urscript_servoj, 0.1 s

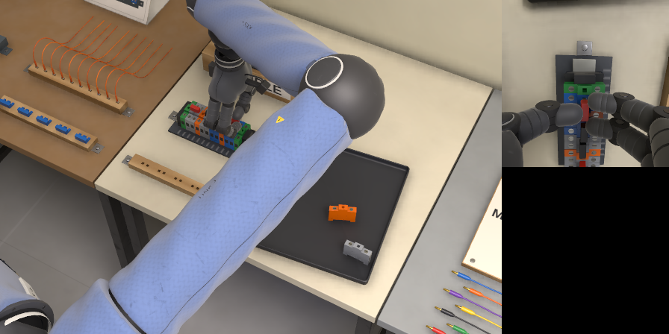R joints 112 6 -112 94 -71 22 -18, 730 119 888, -3 -3 -100, -97 -26 4, 3, tips 0 -14 158, 15 12 160, -15 11 159. Torso joints 574. Base. Camera 27 -706 2181, 40 44 -80, 72 -69 -2
servoj([1.9491, 0.1046, -1.9537, 1.6432, -1.2436, 0.3770, -0.3145])
rq_move(249)
set_thumb([0.000, -0.014, 0.158])
set_index([0.015, 0.012, 0.160])
set_middle([-0.015, 0.011, 0.159])
set_torso([0.574])
set_base([0.000, 0.000, 0.0000])

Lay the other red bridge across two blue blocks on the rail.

servoj([1.9430, 0.1042, -1.9562, 1.6437, -1.2407, 0.3706, -0.3140])
rq_move(255)
set_thumb([0.000, -0.010, 0.155])
set_index([0.015, 0.008, 0.158])
set_middle([-0.015, 0.008, 0.158])
set_base([0.000, 0.000, 0.0002])
